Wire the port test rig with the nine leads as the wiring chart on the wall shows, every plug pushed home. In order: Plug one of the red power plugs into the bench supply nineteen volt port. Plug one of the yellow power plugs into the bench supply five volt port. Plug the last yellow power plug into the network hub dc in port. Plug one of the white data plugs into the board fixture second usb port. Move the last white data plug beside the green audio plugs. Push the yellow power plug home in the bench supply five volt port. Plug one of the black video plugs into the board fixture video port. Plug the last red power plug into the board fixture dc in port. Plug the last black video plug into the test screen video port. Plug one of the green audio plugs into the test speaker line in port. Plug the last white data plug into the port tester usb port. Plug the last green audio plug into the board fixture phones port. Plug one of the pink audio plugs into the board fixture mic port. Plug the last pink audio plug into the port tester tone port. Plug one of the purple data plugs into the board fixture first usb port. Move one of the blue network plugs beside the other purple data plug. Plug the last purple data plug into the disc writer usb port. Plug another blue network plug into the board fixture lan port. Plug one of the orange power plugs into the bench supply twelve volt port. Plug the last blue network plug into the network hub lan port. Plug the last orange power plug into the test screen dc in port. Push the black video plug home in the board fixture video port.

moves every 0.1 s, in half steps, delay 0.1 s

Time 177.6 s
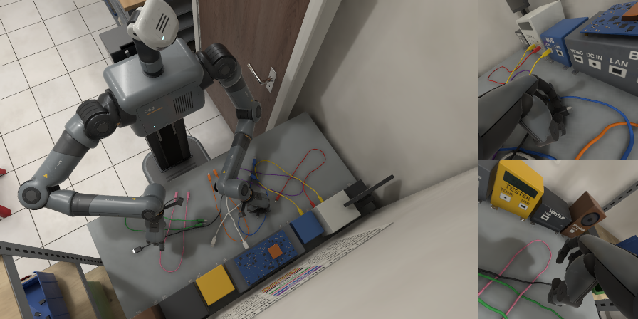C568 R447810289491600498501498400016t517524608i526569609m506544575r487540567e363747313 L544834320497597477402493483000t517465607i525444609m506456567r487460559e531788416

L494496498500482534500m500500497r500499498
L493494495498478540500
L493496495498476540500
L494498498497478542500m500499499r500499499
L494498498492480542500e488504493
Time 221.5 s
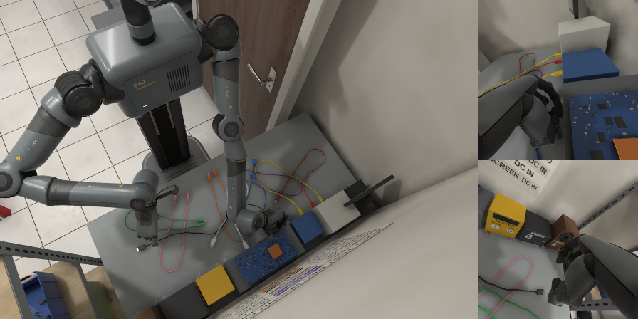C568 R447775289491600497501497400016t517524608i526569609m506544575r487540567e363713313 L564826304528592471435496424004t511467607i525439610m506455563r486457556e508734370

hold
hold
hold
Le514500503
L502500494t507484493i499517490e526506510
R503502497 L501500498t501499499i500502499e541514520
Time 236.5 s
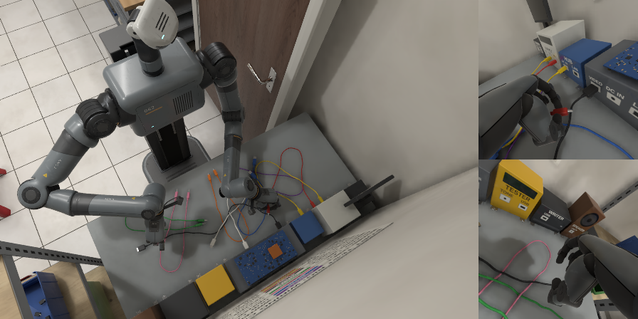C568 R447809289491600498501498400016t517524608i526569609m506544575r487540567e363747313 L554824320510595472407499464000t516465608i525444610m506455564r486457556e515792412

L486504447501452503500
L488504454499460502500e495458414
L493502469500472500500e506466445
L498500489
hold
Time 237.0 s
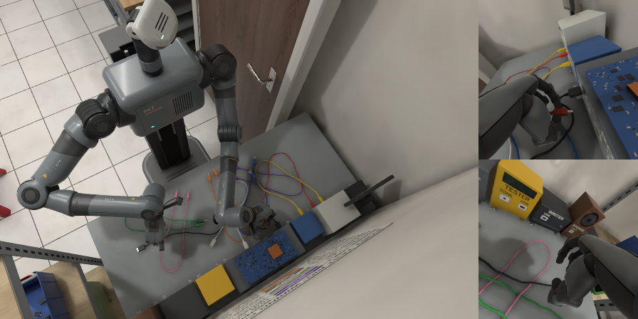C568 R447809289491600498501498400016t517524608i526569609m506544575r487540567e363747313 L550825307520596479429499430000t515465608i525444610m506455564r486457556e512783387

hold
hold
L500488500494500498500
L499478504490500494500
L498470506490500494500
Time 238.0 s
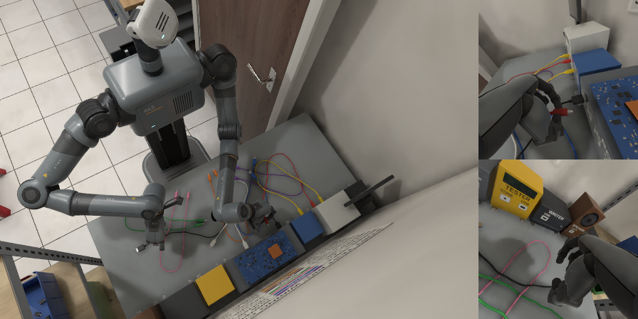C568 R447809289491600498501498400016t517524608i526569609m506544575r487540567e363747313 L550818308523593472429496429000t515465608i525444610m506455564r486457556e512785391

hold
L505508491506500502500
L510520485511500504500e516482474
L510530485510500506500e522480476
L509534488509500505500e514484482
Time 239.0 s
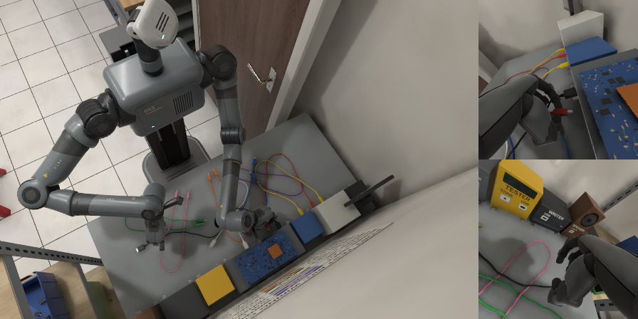C568 R447809289491600498501498400016t517524608i526569609m506544575r487540567e363747313 L552825305520596480429499429000t515465608i525444610m506455564r486457556e515781385

L506504496500496500500
L507504492498494499500
L506504490497492501500
L505502491497492501500
L505500491498492499500
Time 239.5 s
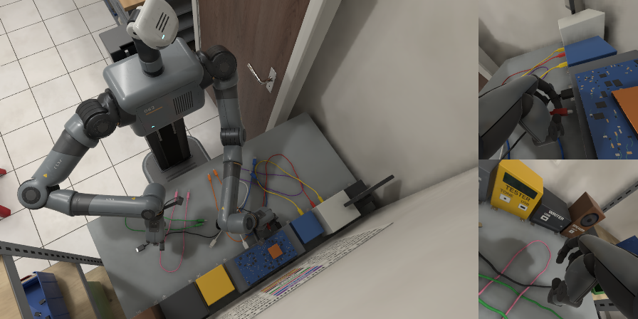C568 R447809289491600498501498400016t517524608i526569609m506544575r487540567e363747313 L553826303520596479433498426000t515465608i525444610m506455564r486457556e515779383

L505500491496492499500e507488488
L505498491e513490490
L509498488e513488490
L511502487e507488488
L513500484e505488487
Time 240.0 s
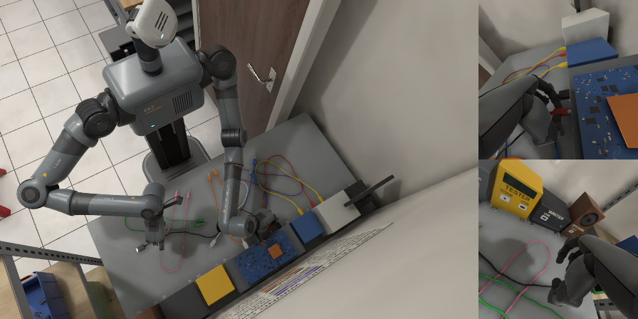C568 R447809289491600497501497400016t517524608i526569609m506544575r487540567e363747313 L554826302522595479437498422000t515465608i525444610m506455564r486457556e516776380

L513500484e504492489
hold
hold
L507506494
hold
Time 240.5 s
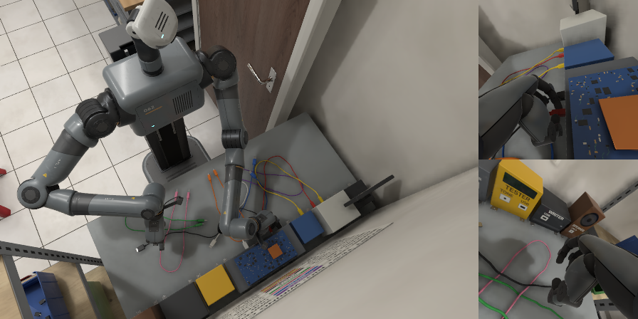C568 R447809289491600498501498400016t517524608i526569609m506544575r487540567e363747313 L555825300522595479437498422000t512464607i525444610m506455564r486457556e516775378

hold
hold
L506506490
L509508487
L510508480
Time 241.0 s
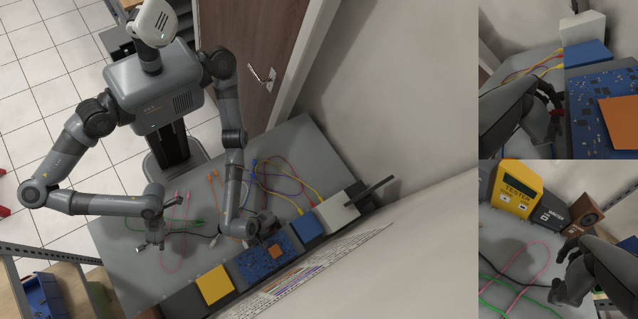C568 R447809289491600497501497400016t517524608i526569609m506544575r487540567e363747313 L555825300522595479437498423000t512464607i525444610m506455564r486457556e516775378

L511508478
L511508476
L512506475499502502500
Le508484486
R503504493 L508508479
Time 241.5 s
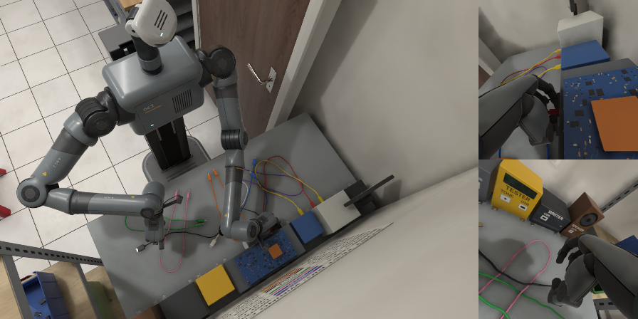C568 R447808290491600497501497400016t517524608i526569609m506544575r487540567e363747313 L556825299523595480437498422000t508462606i525444610m506455564r486457556e516772375

hold
L507508481
hold
hold
L505508487t510481489i498523483
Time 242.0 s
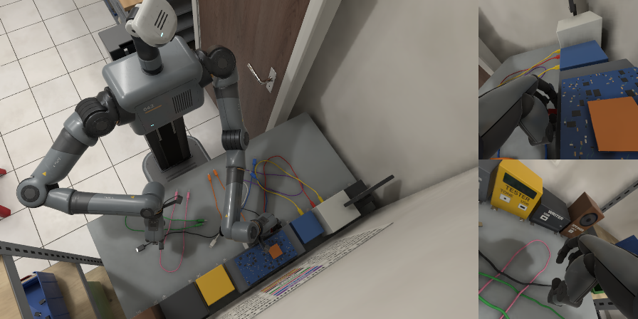C568 R447808290491600497501497400016t517524608i526569609m506544575r487540567e363747313 L556825298523595480438498422000t508461606i525444611m506455564r486457556e517771374

L503506493t504493497i499509495
L500504496t500501500i500499500
R504502495 L499504502t500502500
L495506509499504504500t500503500i500498500
R500500500 L492510516500504506500t500503500i500498500
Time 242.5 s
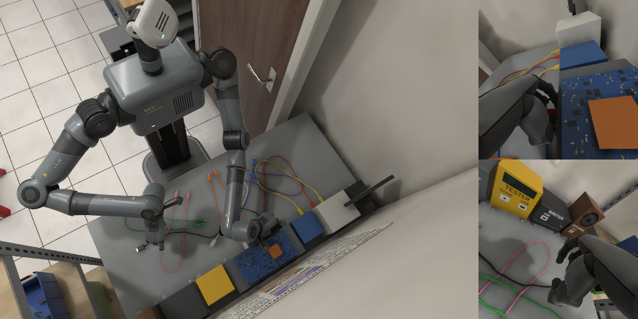C568 R447809289491600498500498400016t517524608i526569609m506544575r487540567e363747313 L556825298522595479437498423000t508463606i525442611m506455564r486457556e517773376

L490512520499504508500t502505500i501494499m500500502r500501502
R502500501 L493512523497504507500t506507501i501492499m500501505r500501505
R504500501 L495514524497504507500t508505501i501492499m500502507r500501505
L495514524499504508500m500501507r500501506
L497510514i500496500m500500506r500501505
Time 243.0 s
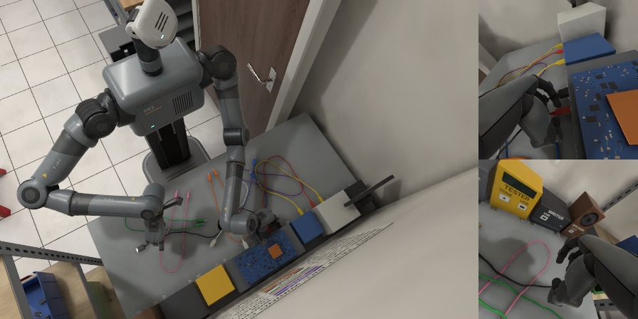C568 R447809289491600498500498400016t517524608i526569609m506544575r487540567e363747313 L553827302516596476434493425007t513470607i525437609m506456568r487459561e518778383

Lt502499500r500501504
R498500499 L498502499i500498501r500500503
Li500499501m500500501
L500502500i500500501r500500501
L498502499i500501501
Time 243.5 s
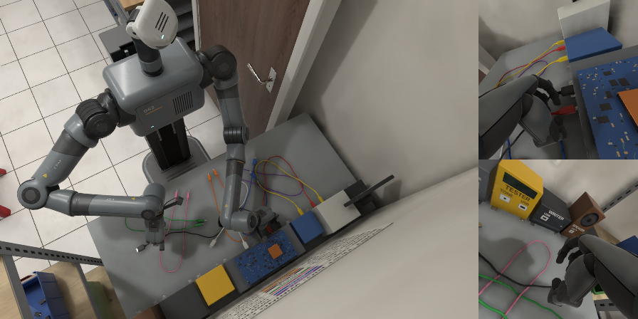C568 R447809289491600498501498400016t517524608i526569609m506544575r487540567e363747313 L552828304514596476433491426008t517470607i526434608m506456574r487460566e518780385

R500500500 L494502500i500501501
L491502501i500502500
L493500502i500502500
hold
Li500501500
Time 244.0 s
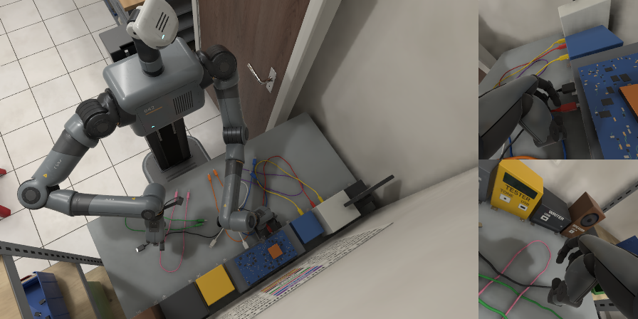C568 R447809289491600498501498400016t517524608i526569609m506544575r487540567e363747313 L551828304514596476433491426007t517470607i525436609m506456575r487460567e517780385

hold
hold
Lt500499501i500503500
Lt500496501i499505500
L501500503t500496500i499505499
Lt500496500i499506500
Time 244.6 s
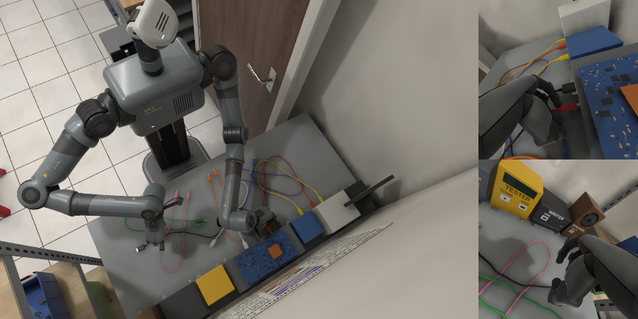C568 R447809289491600498501498400016t517524608i526569609m506544575r487540567e363747313 L551828304514596476433491426002t517468608i525441609m506456575r487460567e517780385

Lt500497500i499505500
Li499505500
Lt500497500i500501500
Lt500499499
Lt501493496i499508495m500500499r500500499
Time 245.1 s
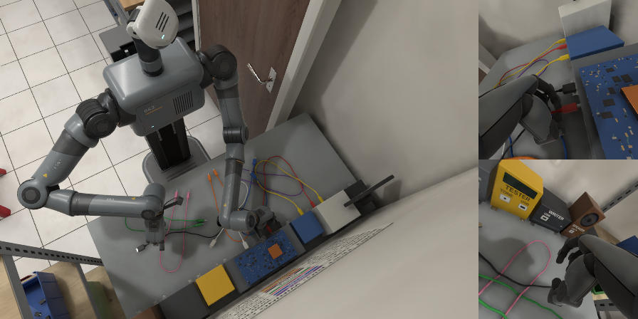C568 R447809289491600498501498400016t517524608i526569609m506544575r487540567e363747313 L551828305514596476433491426000t517464608i525446610m506456575r487460567e517780386

Lt502486492i499515490m500500497r500500497
Lt503481489i498519487
Lt503482490m500500497r500500497
Lt503484491i499515489m500500497r500500497
Lt502489494i499511493m500500497r500500497
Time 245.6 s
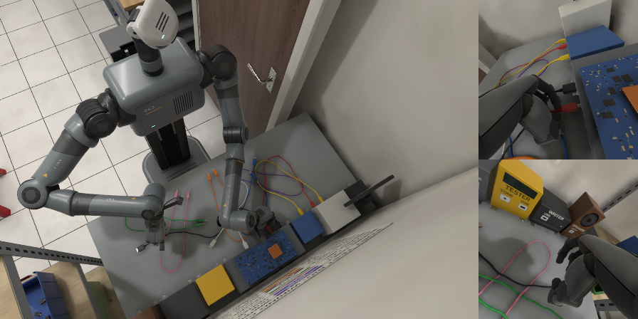C568 R447809289491600498501498400016t517524608i526569609m506544575r487540567e363747313 L551828305514596476434491426000t518462606i524448608m506456571r487460563e517780386

Lt501493497i499508496m500500497r500500497
Lm500500497r500500497
L502496501m500500497
L504494501m500500497r500499497
L505496498m500500497
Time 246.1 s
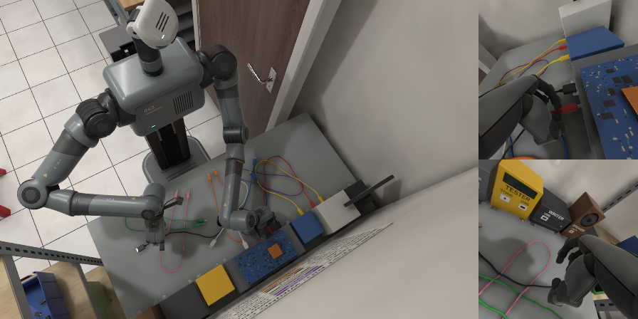C568 R447809289491600498501498400016t517524608i526569609m506544575r487540567e363747313 L551828305514596476434491426000t517463607i524448609m506456566r487460559e517780386

L505498491t501489495i499510494m500499498
L505498487t502488494i499512492r500499499
L506498485t503486493i499513491m500499499
L506498483t504485492i499515489r500499499
L508500479t504483491i499517488
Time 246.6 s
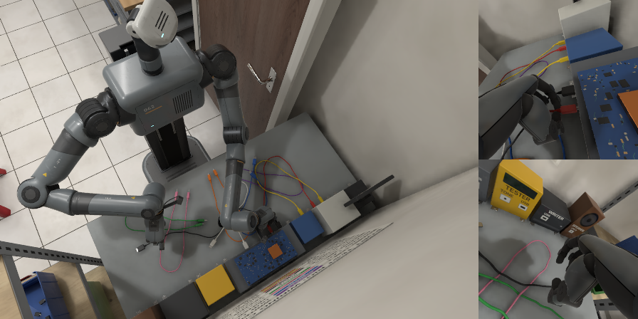C568 R447809289491600497501497400016t517524608i526569609m506544575r487540567e363747313 L552827304514596476434491426000t516462606i524448608m506455564r487458557e518779384

L507500475
L506498472
R500504494 Lt505486493
L504498478
R500504494 L500498489
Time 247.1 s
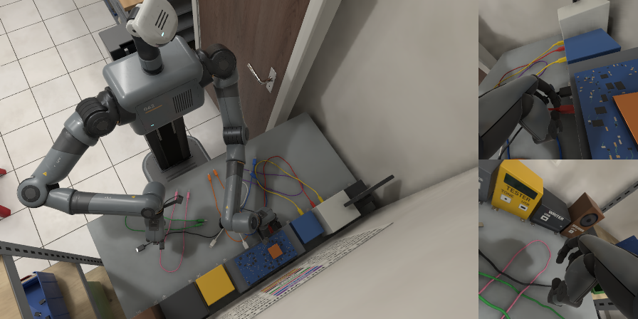C568 R447808290491600497501497400016t517524608i526569609m506544575r487540567e363747313 L553827303514596476435491425000t515459605i524447608m506455563r486457556e517778383

L497498497
L498498499
R501500498
R503500499 L501498498
hold
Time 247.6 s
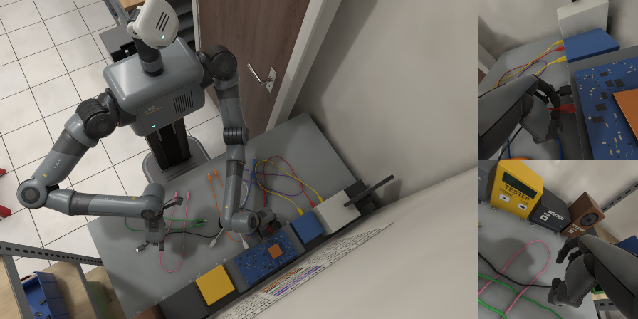C568 R447809289491600498500498400016t517524608i526569609m506544575r487540567e362746313 L552828303514596476434491426000t516459605i524448608m506455563r486457556e517779384

R498496499
R489480496497502501500 Lt503493497i499510493m500501503r500501502
R482460491495504502500 L498494499498502499500t502506502i501495498m500502507r500501505
R473442487493506502500 L492478505495510496500t501515504i501485501m500501507r500500507
R465428484492506503500 L481464516491520495500t502518504i502484500m500500506r500500507
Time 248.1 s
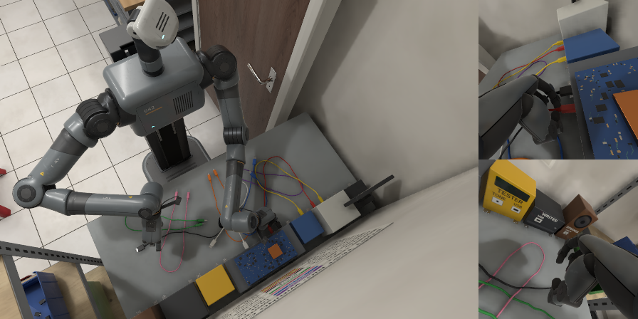C568 R445803288490599495499495400016t517524608i526569609m506544575r487540567e361743313 L552827303514596474433490427000t516462606i525445608m506457568r487458559e517779384

R460416482490508503500 L465458525491534495500i501486501m500499506r500501505e515534566
R455406478489510502500 L452466531491546495500t500505499i500495500r500502504e520534576
R453406473488510504500 L442480527495556496500r500501502
R453408467487510506500 L436492520499560497500t500499499i500502500
R452412458488512504500 L434498515501562498500
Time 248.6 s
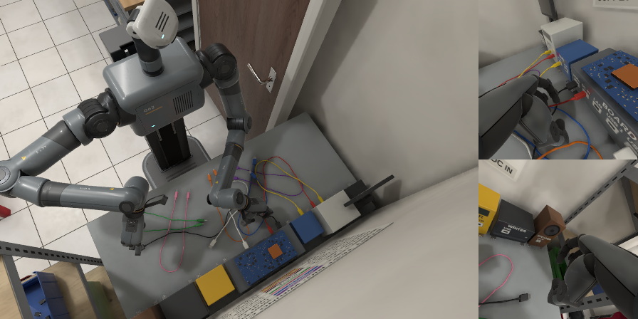C568 R432779281486598485491484402016t517524608i526569609m506544575r487540567e354722315 L540818309505593464409489460017t517476608i526430609m506456575r487460567e521788402

R452416452488512504500 L437500514501562498500e526506559
R456424453488510504500 L436498516500560500500e530500555
R462436460488508504500 L436498516500560500500e529496552
R468448466490508503500 L436500516500562500500e529494548
R475458471493506502500 L437500514500560500500e531490542
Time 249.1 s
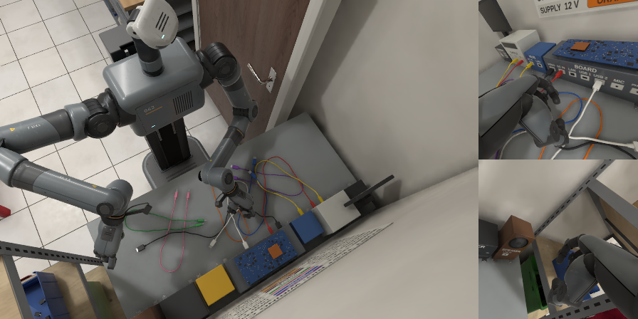C568 R421758269481595476483473405016t517524608i526569609m506544575r487540567e352694327 L521817313485593466402491517016t517476608i526431609m506456575r487460567e528789418

R485476483 L442498512498554499500e530488533
L453498510498546499500e527488523
L474500507499528502500
hold
L501500498
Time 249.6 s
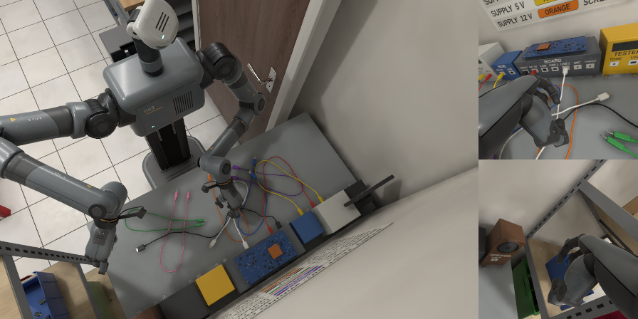C568 R418754266481595474481471406016t517524608i526569609m506544575r487540567e353686332 L509817317474593473416492554016t517476608i526431609m506456575r487460567e535786426

L501500498
L496500499
L482500491500502500500
L464502482500506500500
L447504475500510500500
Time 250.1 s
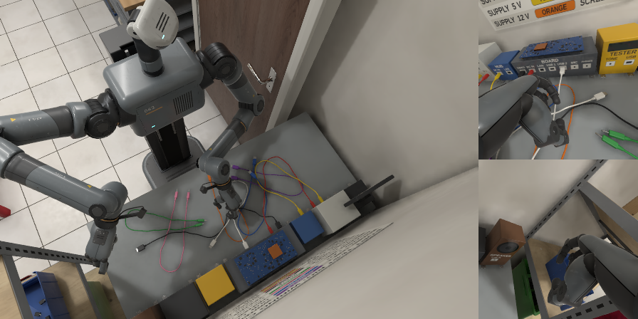C568 R418754266480595474481471406016t517524608i526569609m506544575r487540567e353686332 L507817316473593473417491555016t517476608i526431609m506456575r487460567e534787424

L436504471500512500500
L427504467500514500500e478502451
L420504463500516500500e476500446
L414506461500516500500e468502443
L411506459500516500500e462500443
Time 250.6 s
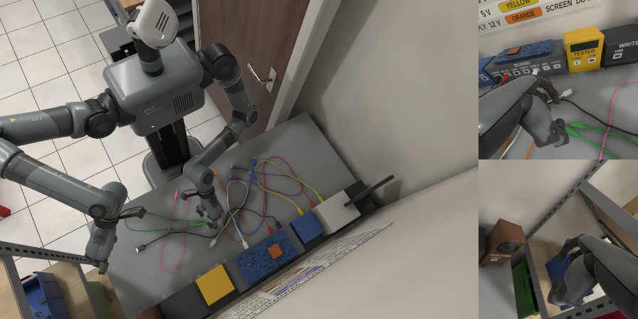C568 R418754266480595474481471406016t517524608i526569609m506544575r487540567e353686332 L487818306470593478425491565016t517476608i526431609m506456575r487460567e528788412

L411504459500516500500e460496442
L410504461499516502500e460492444
L410506461499516502500
L413506460500518500500
L414504461500516500500
